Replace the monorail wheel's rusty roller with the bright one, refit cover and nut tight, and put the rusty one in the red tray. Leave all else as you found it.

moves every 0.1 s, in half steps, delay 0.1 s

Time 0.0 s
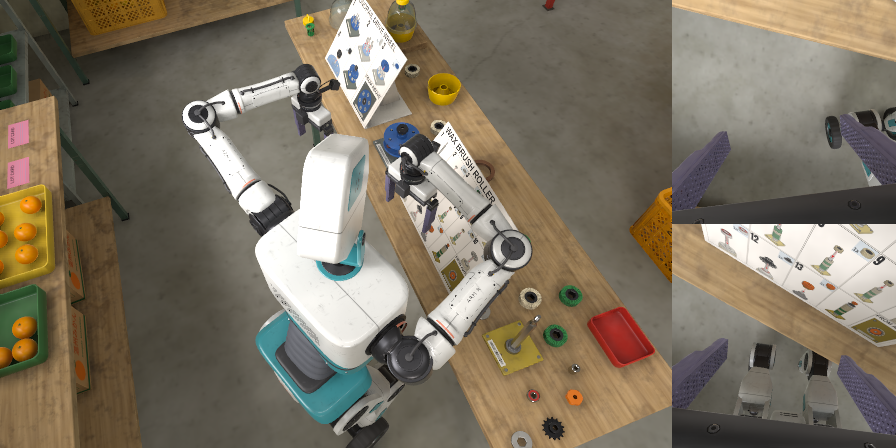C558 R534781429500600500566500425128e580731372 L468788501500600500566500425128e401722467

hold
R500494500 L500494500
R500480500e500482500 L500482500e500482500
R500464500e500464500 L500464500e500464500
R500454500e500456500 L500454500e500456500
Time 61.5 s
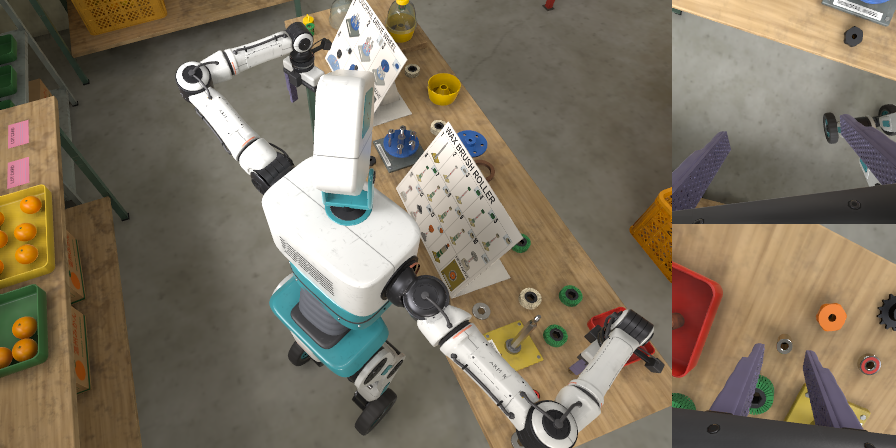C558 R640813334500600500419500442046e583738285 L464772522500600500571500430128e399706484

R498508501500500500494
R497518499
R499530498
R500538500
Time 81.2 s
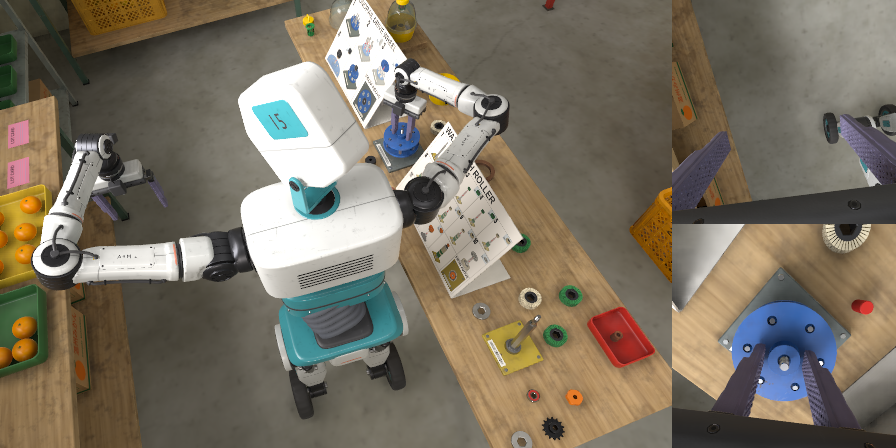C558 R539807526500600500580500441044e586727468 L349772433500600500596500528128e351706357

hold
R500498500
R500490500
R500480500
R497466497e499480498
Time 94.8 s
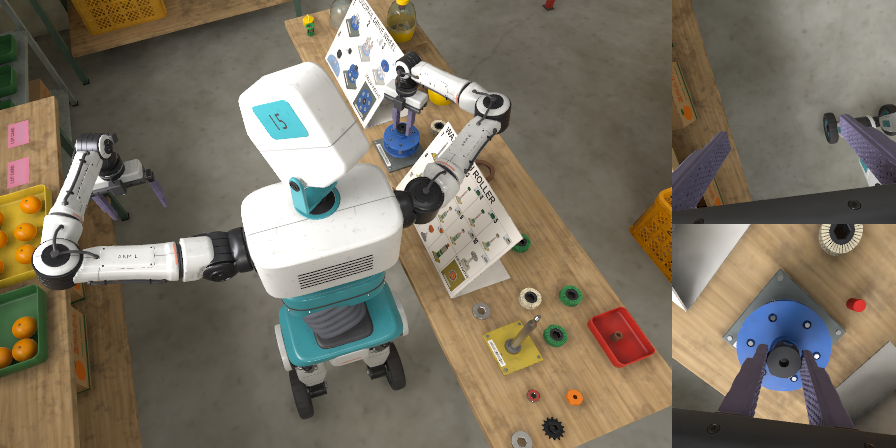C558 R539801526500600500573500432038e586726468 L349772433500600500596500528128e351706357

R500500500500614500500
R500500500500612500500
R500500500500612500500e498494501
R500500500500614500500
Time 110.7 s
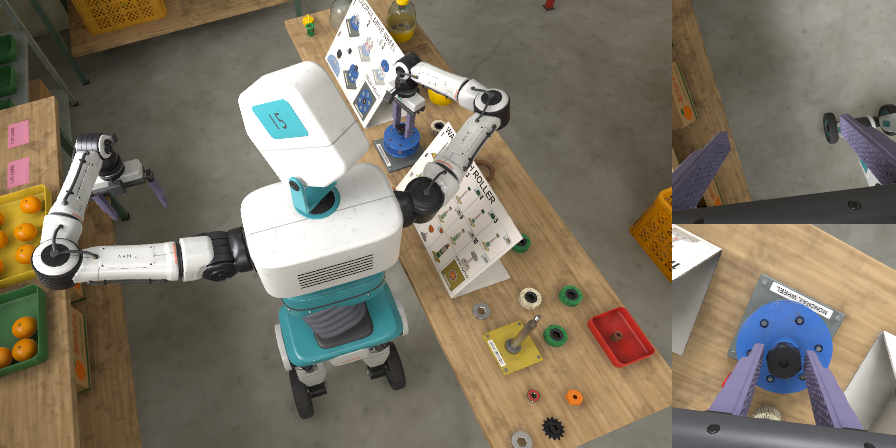C558 R539802526500600500431500573047e585723468 L349772433500600500596500528128e351706357

R500500500501386502500
R500500500500386500500e500502500
R500500500500386500500
R500500500500386500500
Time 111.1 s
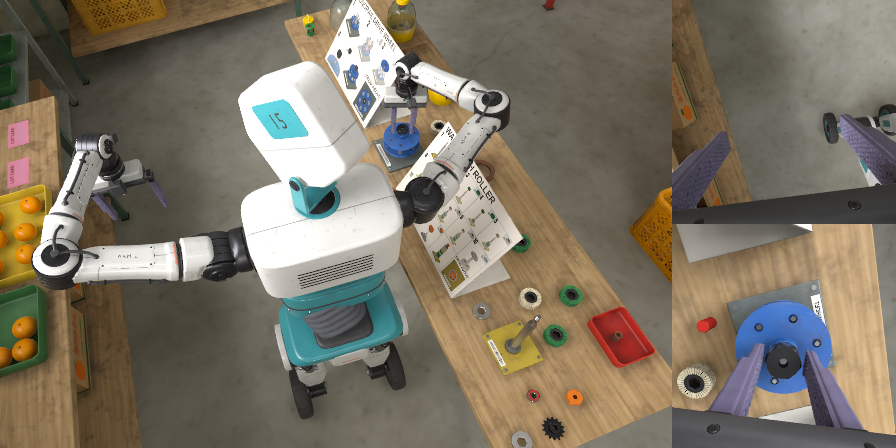C558 R538802526500600500400500494047e586724468 L349772433500600500596500528128e351706357

R502502499500388500500e503500497
R501500502501388502500
R498498501501386502500
R500500500500386500500
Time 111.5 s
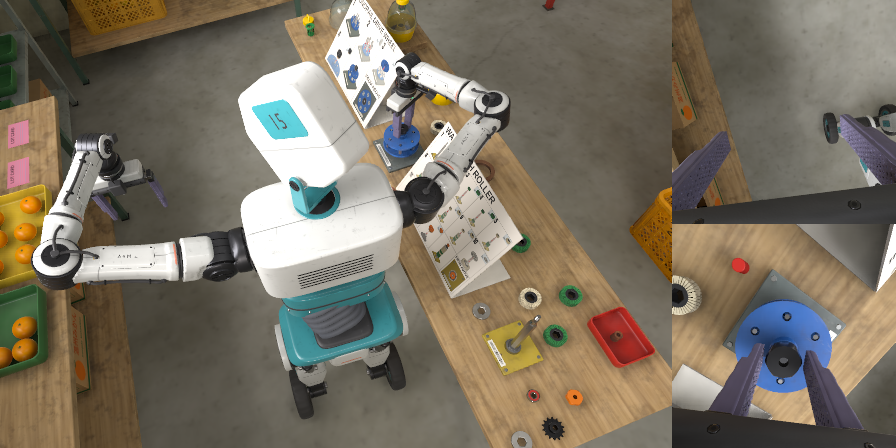C558 R539802526500600500440500420047e586724468 L349772433500600500596500528128e351706357

R500502500500386500500e500500500
R500500500500386500500
R500498500500386500500
R500500500500386500500
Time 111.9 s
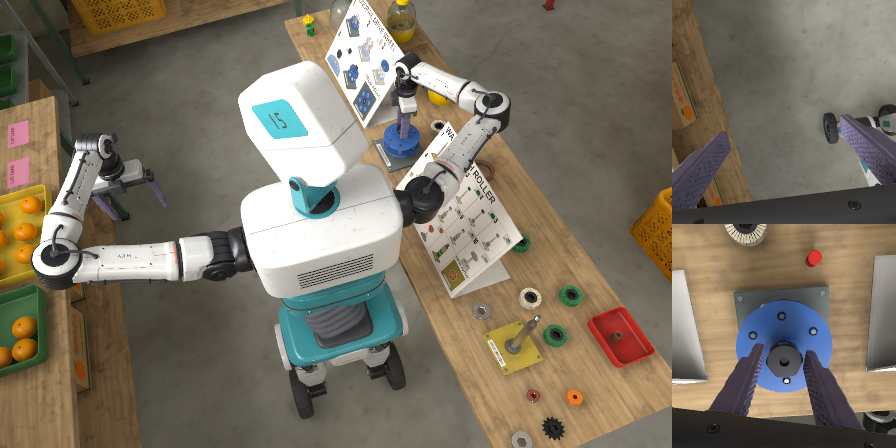C558 R538802526500600500524500403047e586725468 L349772433500600500596500528128e351706357

R500500500500388500500e500500500
R500500500500388500500
R500500500500386500500
R502502499500394500480
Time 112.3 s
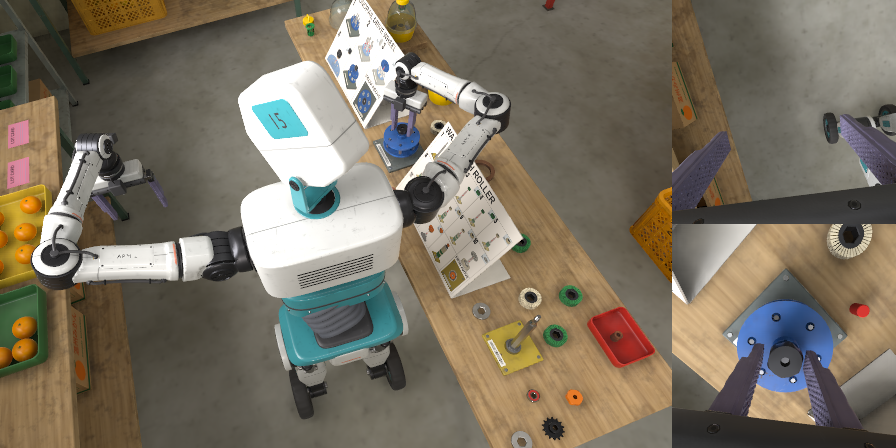C558 R538802526500600500584500446047e586726468 L349772433500600500596500528128e351706357

R502500499500434500500
hold
R498500501
hold
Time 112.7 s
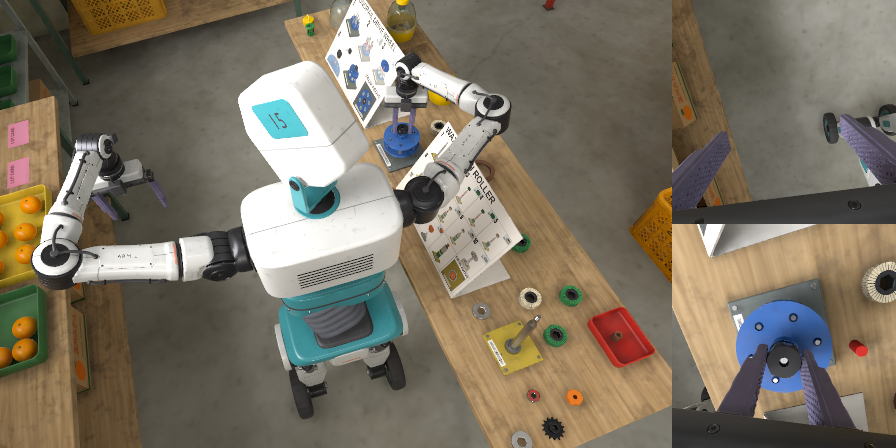C558 R539802526500600500600500494038e587727468 L349772433500600500596500528128e351706357

hold
R498500501500508500500
R498500501500548500500e498494501
R498500501500590500500
R498500501500608500500
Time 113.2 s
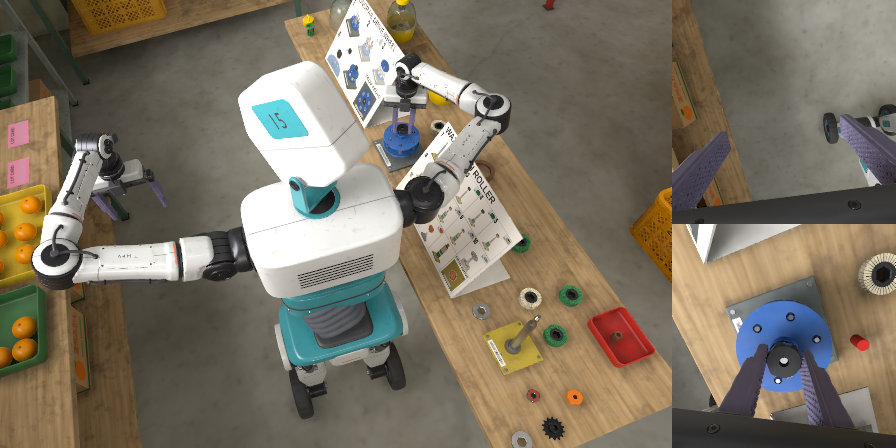C558 R539802526500600500598500478038e586726468 L349772433500600500596500528128e351706357

R500500500500612500500e498492501
R500500500500612500500
R500500500500612500500
R500500500500612500500
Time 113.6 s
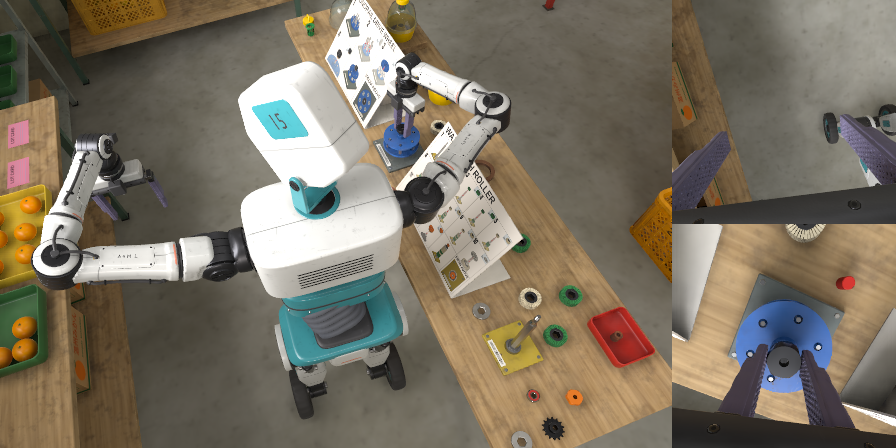C558 R539802526500600500549500413038e586725468 L349772433500600500596500528128e351706357

R500500500500612500500
R500500500500612500500e498492501
R500500500500612500500
R500500500500612500500
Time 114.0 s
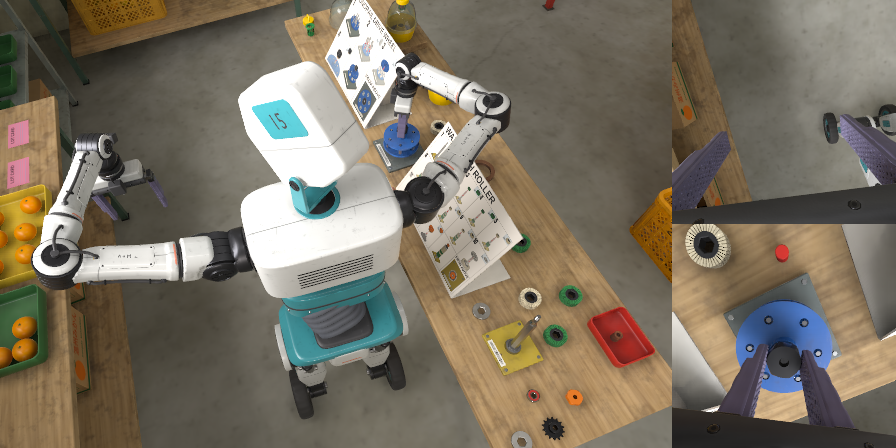C558 R539802526500600500466500406038e586724468 L349772433500600500596500528128e351706357

R500500500500612500500
R499500498500612500500
R499500498500612500500e498494501
R499500498498612501500
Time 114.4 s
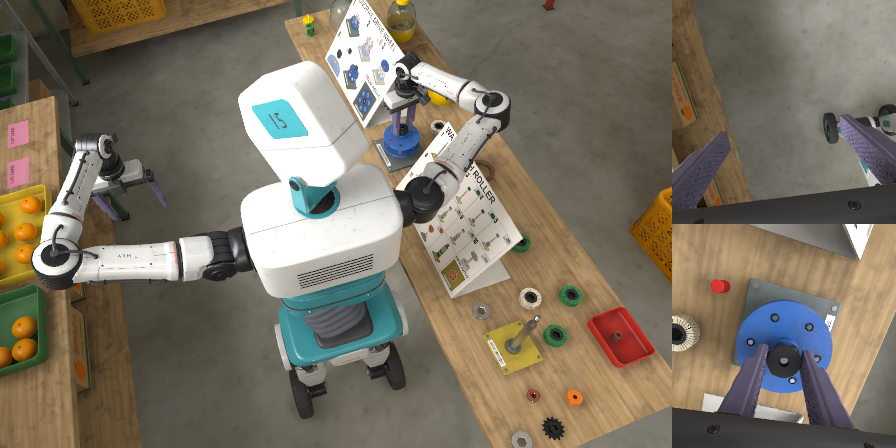C558 R539802526500600500411500455038e586724468 L349772433500600500596500528128e351706357

R497500499500612500500
R497500499500612500500e498494501
R497500499501608502500
R497500499501588502500
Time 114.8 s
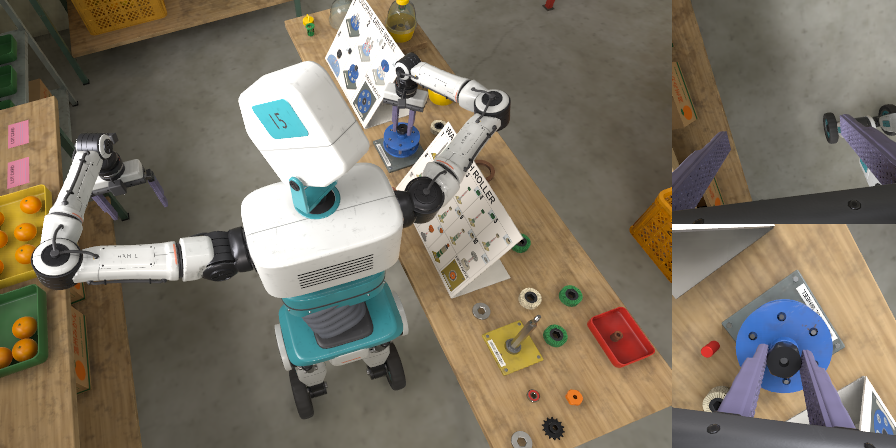C558 R539802526500600500412500548038e586723468 L349772433500600500596500528128e351706357

R497500499501568502500
R497500499501560502500
R497500499501560502500
R497500499501560502500e498492501
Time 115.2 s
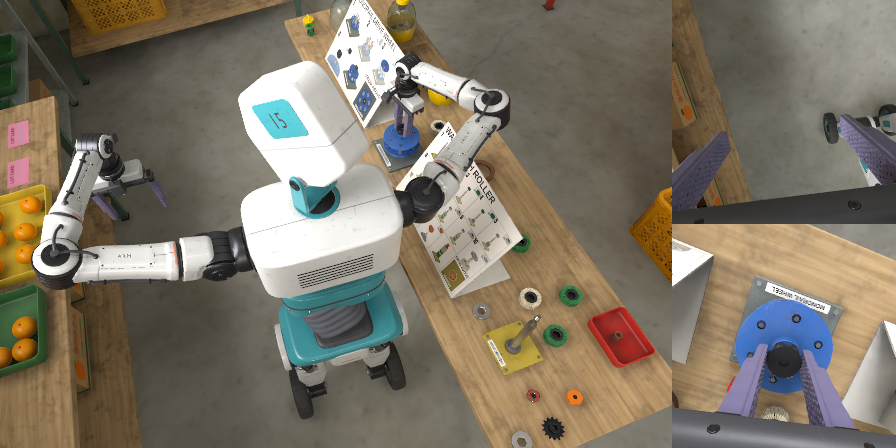C558 R539802526500600500448500585038e586723468 L349772433500600500596500528128e351706357

R497500499500560500500
R500500500500562500500
R503500501500562500500
R502500499500562500500
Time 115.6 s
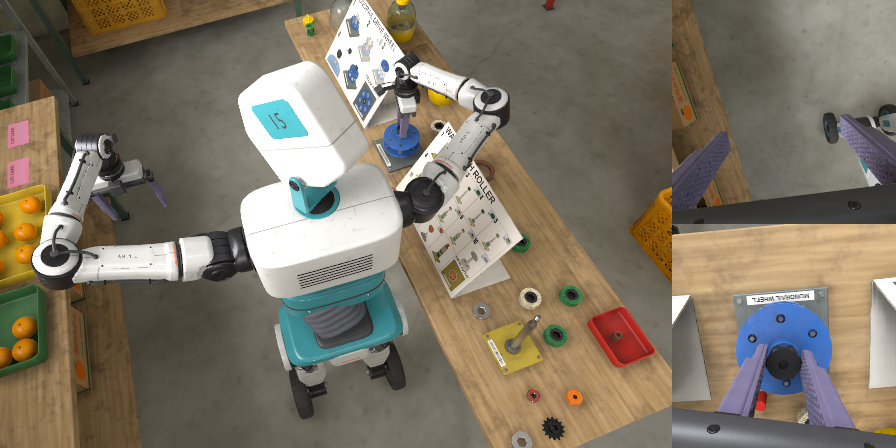C558 R538802526500600500494500600038e585722468 L349772433500600500596500528128e351706357

R502500499500558500500
R502500499500540500500
hold
hold
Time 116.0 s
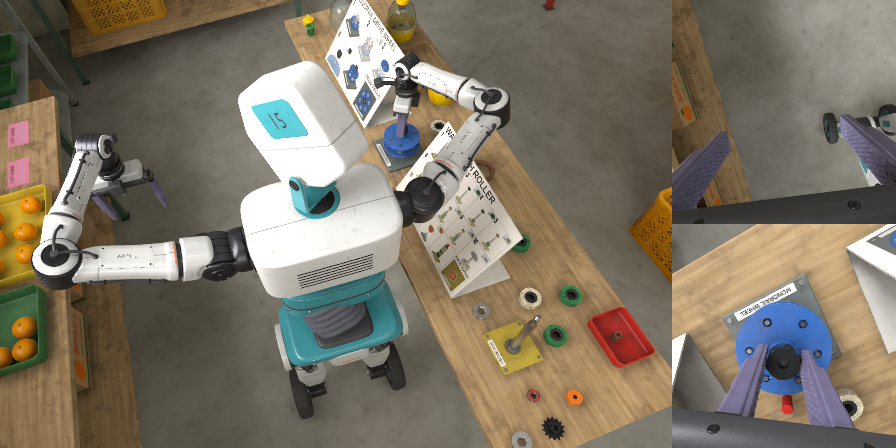C558 R538802526500600501529499596038e585722468 L349772433500600500596500528128e351706357

R502500499498506501519
hold
hold
hold
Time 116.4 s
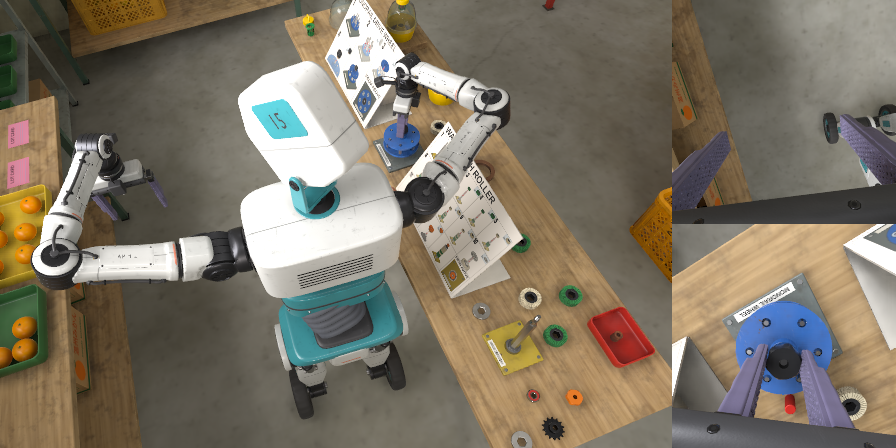C558 R538802526500600500531500595038e585722468 L349772433500600500596500528128e351706357

R502500499500504500500
hold
R498498501500500500523
R498488501
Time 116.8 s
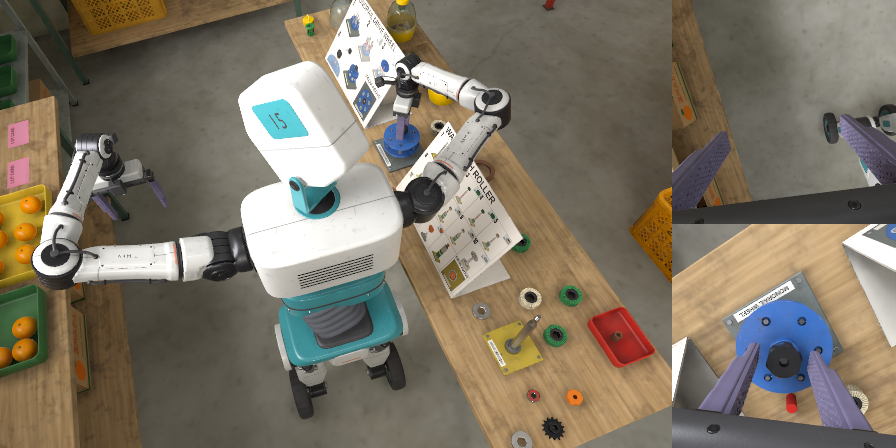C558 R539802526500600500532500595057e586722468 L349772433500600500596500528128e351706357

R500476500
R500456500
R500438500
R498430501
